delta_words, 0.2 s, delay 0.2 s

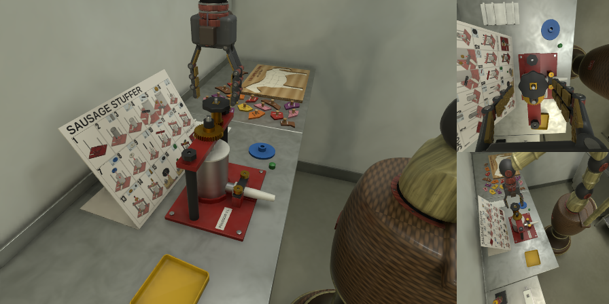R -27 272 632, 1 100 -1, 95 -1 -31, 90. Camera 560, 1 58 81, 100 -2 0

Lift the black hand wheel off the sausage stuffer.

R down 15 tipaway 0
